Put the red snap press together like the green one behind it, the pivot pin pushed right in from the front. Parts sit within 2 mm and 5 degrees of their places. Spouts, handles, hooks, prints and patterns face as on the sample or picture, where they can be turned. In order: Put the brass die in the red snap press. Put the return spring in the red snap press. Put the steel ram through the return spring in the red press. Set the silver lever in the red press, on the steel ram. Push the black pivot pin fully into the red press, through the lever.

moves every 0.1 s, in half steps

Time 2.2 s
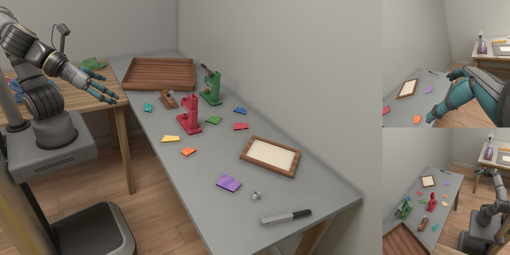C535 R451577398564558550552516416081t513490603i518589604m503590605e355553455

R503500500
hold
Re511498509
hold
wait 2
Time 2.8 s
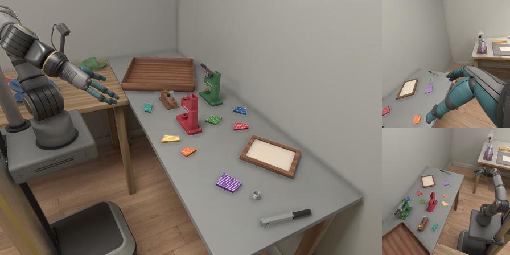C535 R451577397564558550552516416081t513490603i518589604m503590605e356553456

hold
hold
hold
B502493497
B507481493
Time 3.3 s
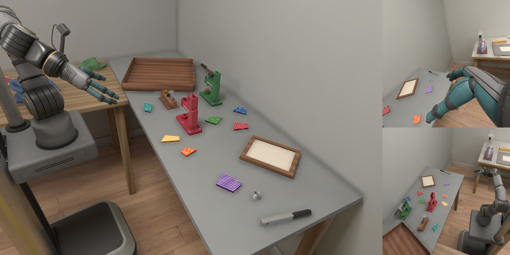C535 R451577397564558550552516416081t513490603i518589604m503590605e357553456

B512466488
B516453483
B518444479
B520439477
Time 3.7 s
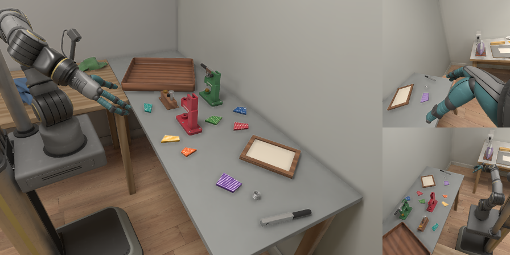C535 R463577382566558547548516414081t513490603i518589604m503590605e372553445

B520437477
B520439478
B518446480
B515456483
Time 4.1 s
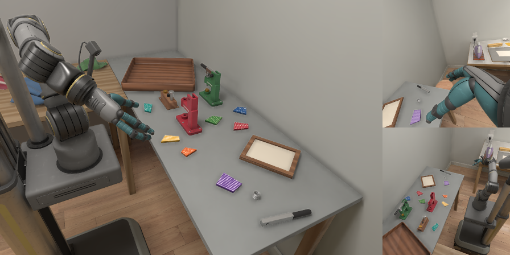C535 R480577360569558543543516411081t513490603i518589604m503590605e392553429

B510468488
B505482493
hold
hold
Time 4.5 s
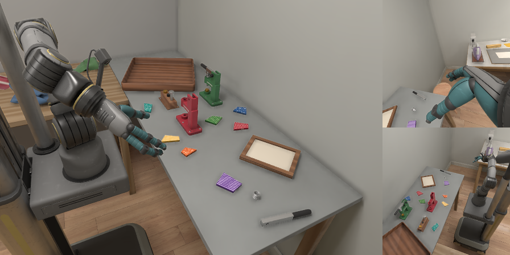C535 R486577351570558542541516410081t513490603i518589604m503590605e399553422

hold
hold
hold
hold
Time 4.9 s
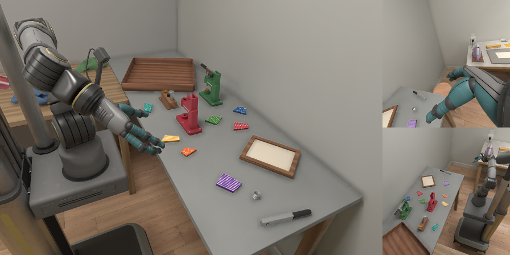C535 R485577352570558542541516410081t513490603i518589604m503590605e399553423

hold
R504500501
R513500504497496500500
R528500515493492501500
R549500528489484503500
R571498545482476504500e496492473
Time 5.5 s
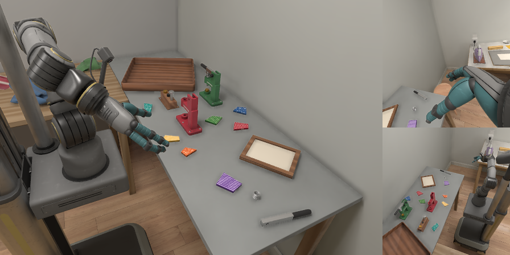C535 R488577354568560542543514411081t513490603i518589604m503590605e399552422

R595498566475466502500e496490462
R615496592469458500500e498488455
R628494623463448497500e504486449
R638494659460440494500e511484445
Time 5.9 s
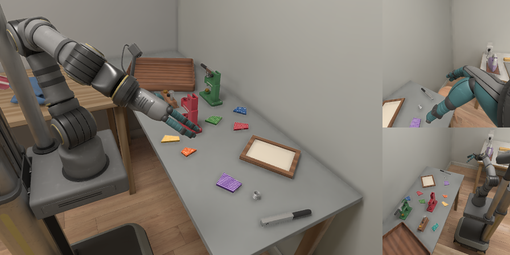C535 R500577363561566545557504418081t513490603i518589604m503590605e399551416

R639492700458432488500e516484442
R632490742455426482500e525484442
R613488789457420475500e533484445
R582486831458414468500e540484450
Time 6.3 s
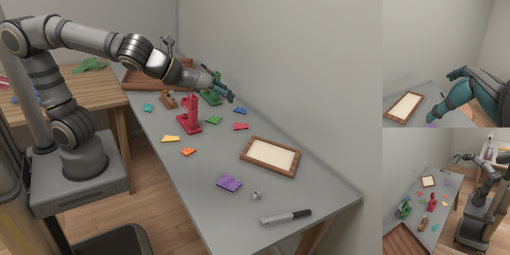C535 R522576397546574549583482447081t513490603i518589604m503590605e402548408

R541482870462408461500e549486458
R491478902470406454500e560488470
R442468928484406449500
R396454944506414446500
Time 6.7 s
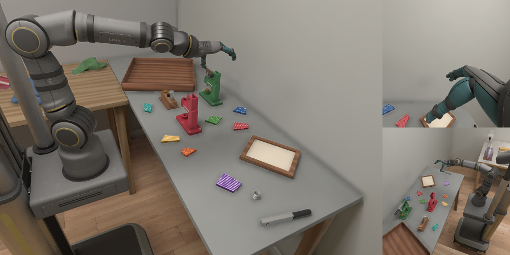C535 R526573453538575554591459495081t513490603i518589604m503590605e410546402

R369444928530430457500
R363450881548454475500
R374468818555480499500
R390498754552500522500
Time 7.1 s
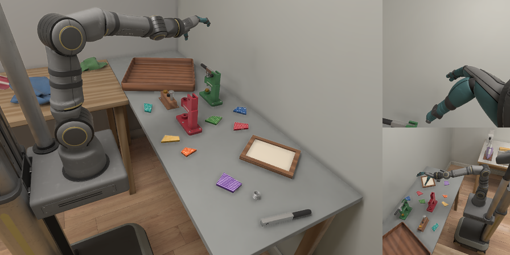C535 R510567506531560574580442513081t513490603i518589604m503590605e428547409

R405534701542514537500
R411568659526522550500e578558611
R412598627512524555500e559562607
R409618599498524561500e547566600
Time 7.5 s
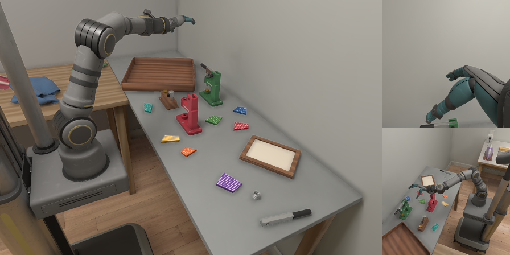C535 R493572541526549583591459496081t513490603i518589604m503590605e440554425

R410630574488522559500e530564591
R410630554481518555500e519560579
R416620537477514548500e509554567
R425602523477510542500e505546554
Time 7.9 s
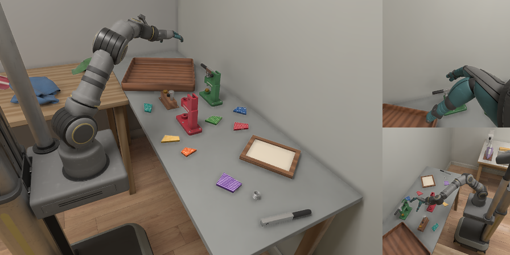C535 R480591551519561577598486487081t513490603i518589604m503590605e444563438

R440580513478508532500
R457556505486504522500
R476532501490502513500
hold
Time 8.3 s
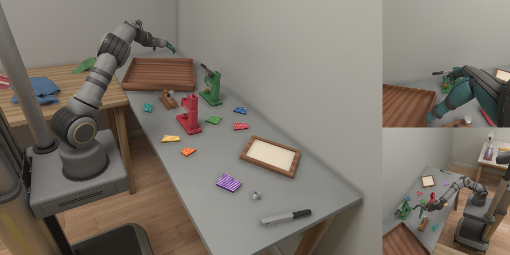C535 R471602552512570570599499485081t513490603i518589604m503590605e444568443

hold
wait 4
R503498497
R503496497
hold
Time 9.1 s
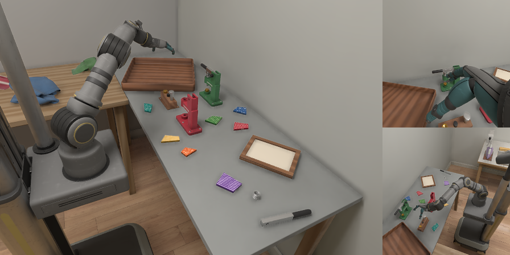C535 R471603552511571570599500485081t513490603i518589604m503590605e444568443

hold
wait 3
Ri499500500m500489500
Ri497500500m500467492
Ri496500500m501452473
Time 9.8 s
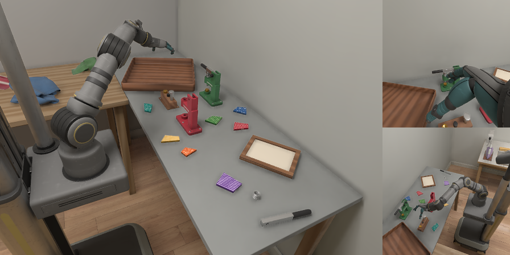C535 R471603552511571570599500485080t513490603i517589604m503575604e444568443

Ri496500500m502461461
Rm502481467
Rm501495482
hold
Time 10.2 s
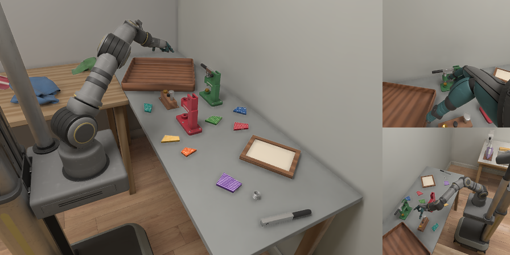C535 R471603552511571570599500485060t513489603i513588604m505537565e444568443

hold
R501510499t500504501i500495501
R501524499501502501500t500510501i500490501
R501548499t500512501i500488501
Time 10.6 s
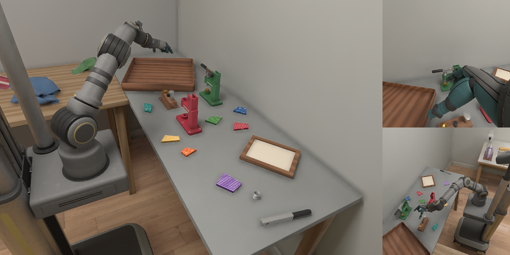C535 R471604552511571570599500485049t513496605i513579606m505537563e445568443

R501572499501504501500t500513500i500491499
R500598497500504500500t500511500i500492499
R500618497500506500500t500512500i500490500
R499632499500506500500t500505500i500496500m500500499
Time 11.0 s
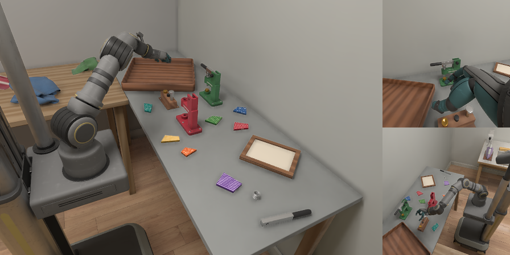C535 R471616552512571570599500483032t513509605i513569605m505537563e445571445

R499638499500506500500t501516498i501485498m500500498
R500638497500506500500t500502500i500497500m500500499
R499632499501506501500t500499500m500500501
R500614497t499497501m500500501
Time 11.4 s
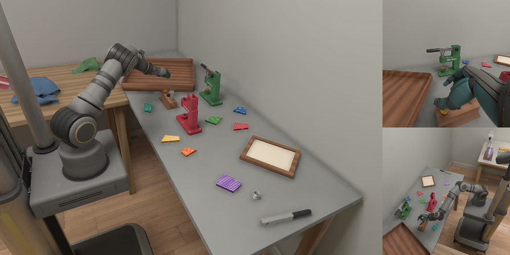C535 R471639552515571569598500479023t513515604i513563605m505537562e446578450

R500594497
R500566497500502500500t500501500
R501544499
hold
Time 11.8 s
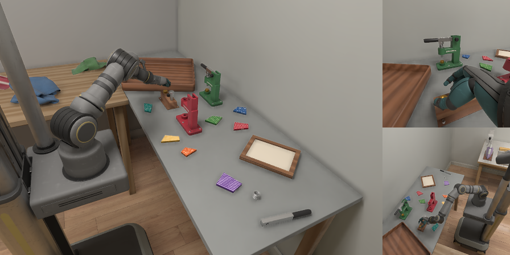C535 R471649552515570569598500478022t513515605i513564606m505537562e446583453

R501512499
hold
hold
hold
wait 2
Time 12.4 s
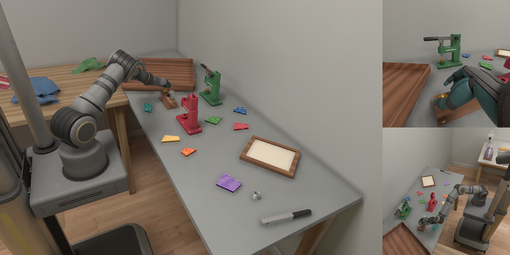C535 R471650552515571569598500478022t513515605i513564606m505537562e446584454

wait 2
R506508497
R509520494
R509530494
R506536497
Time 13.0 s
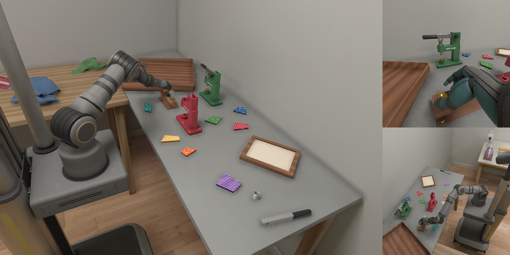C535 R472653552516570569598500478022t513515605i513564606m505537562e447585454

R503532497
R501526499
hold
hold
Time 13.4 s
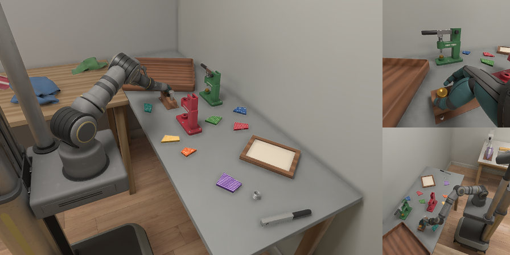C535 R472657552515570569598500478022t513515605i513564606m505537562e447587455

R501502499
hold
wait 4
R501502499t500505500i500494500
hold
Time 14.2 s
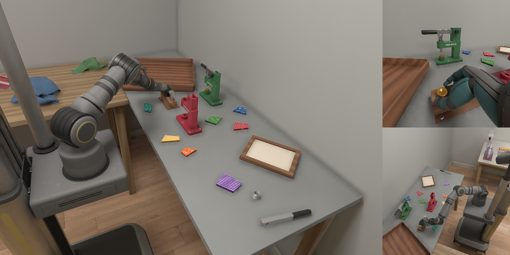C535 R472658552515571569598500478019t513517605i513561606m505537562e447588455

R500504497t500505500i500494500
Rt500504500i500494500
Rt500504500i500494500
R501500499t499505500i500494500
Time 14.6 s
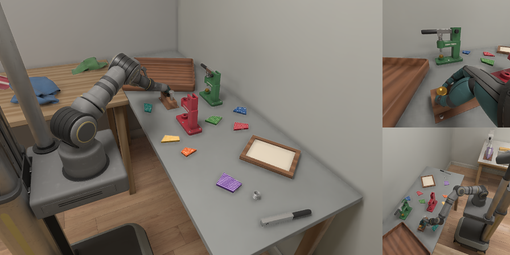C535 R472658552516570569598500478013t513521605i513556606m505537562e447588455

R501500499499502501500t499501499i500497499
Rt500506499i501493498m500500499
Rt500511497i501488496m500500497
R500500500500500500500t501515496i502486495
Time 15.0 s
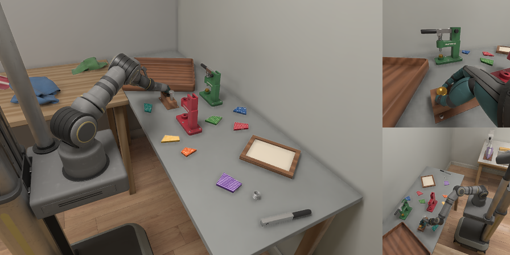C535 R472658552516571569597500477011t513522605i513553605m505537561e446588456

Rm500500497
Ri502486496m500500497
R501498499t500511497i501490497
R501484499t500509498i501491498m500500497
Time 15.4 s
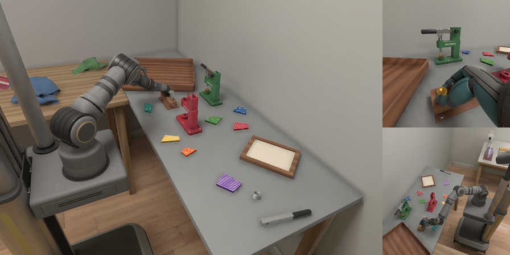C535 R472658552516571569597500477010t513522604i513553605m505537557e446588456

R501468496t500511497i501489497
R497452480500508500500t500510498i501491498m500500498
R492446460500520500500t500507499i501493498m500500498
R485454436500532500500i501492498m500501498
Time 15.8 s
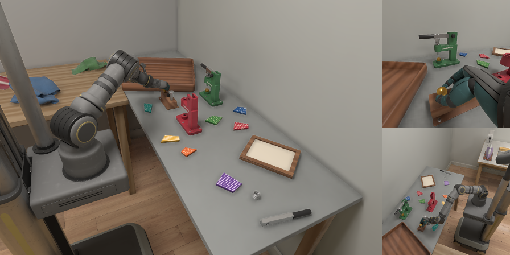C535 R471652549519571568596500473011t513522605i513554606m506537555e446584454

R480466419500542500500t501509498i502491497
R477476408500548500500t501511497i502490497
R477482402500552500500t501512497i502489497m500500499
R482486401500554500500t501514496i501487496
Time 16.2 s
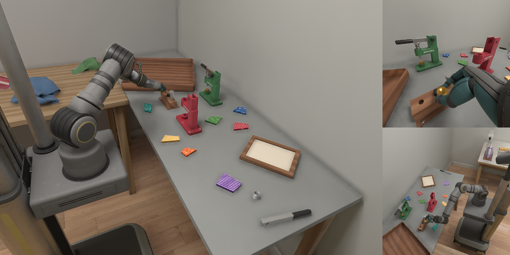C535 R468648536534571562587500451011t513522605i513553606m506538553e444578452

R489490402500554500500t502515496i502486495
R499494404499554499500
R508500408499554499500e504498496
R520504411499554499500t501514496
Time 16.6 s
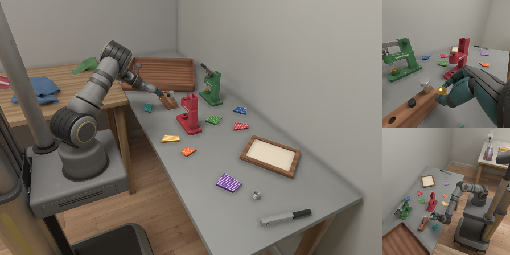C535 R468647522550570551571500430010t513522605i513553605m506538553e443576450

R529512416500554500500
R541518419500554500500
R549522421500554500500
R556524423500554500500t501512497i501488497
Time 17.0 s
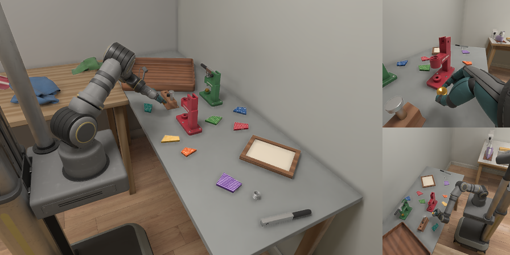C535 R475650509562570535549500413010t513522605i513553605m506538553e445577450

R562526426500554500500t501508498i501492498
R569528433500552500500t501507498i501494498
R576526443500548500500i501493498m500500501
R577522464500536500500
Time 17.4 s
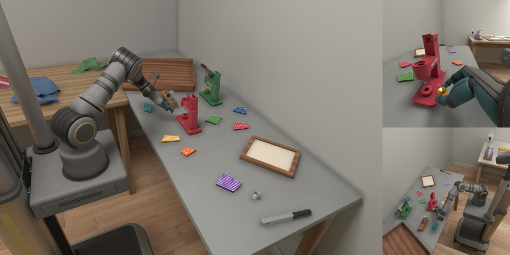C535 R483654500568570520528500404011t513522604i513554606m506538553e450580450

R575516486500524500500
R569510505
R562506515
R551502515t501508499i502491498m500500501
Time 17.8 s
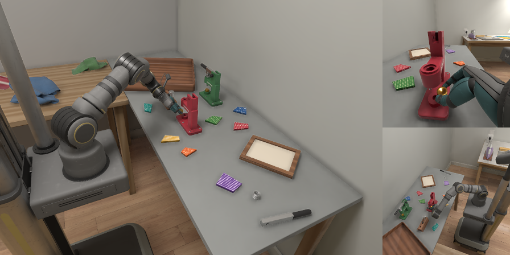C535 R495656499570571512517500402011t513522604i513554606m506538554e453586451

R538502513t501509498i502490497m499500500
R524500507t501511498i502489497m500500499
Rt501513497i501488496
Rt501514496i501487496
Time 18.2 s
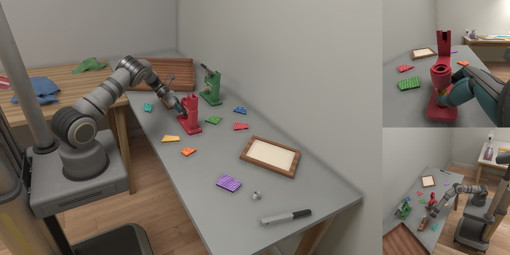C535 R499656501570570512518500402011t513522605i513553605m505538553e453588452

Rt501514496i502486496
hold
Ri502486495
hold
